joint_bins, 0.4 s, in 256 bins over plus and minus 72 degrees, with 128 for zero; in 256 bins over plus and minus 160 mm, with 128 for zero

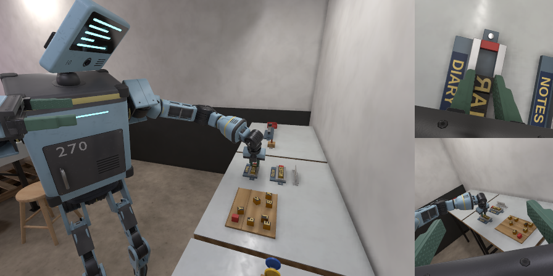R joints 72 38 -23 121 -75 56 -5, 412 -72 492, 14 99 -7, 98 -15 -13, 110. L joints 52 71 -48 68 -126 85 114, 373 710 41, -20 40 -90, 89 46 1, 24. Torso joints 483. Base. Camera 918 -134 578, -69 63 -36, 68 73 -3

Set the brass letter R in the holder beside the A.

128 128 128 128 128 128 128 255 128 127 128 127 127 127 129 36 128 128 128 128
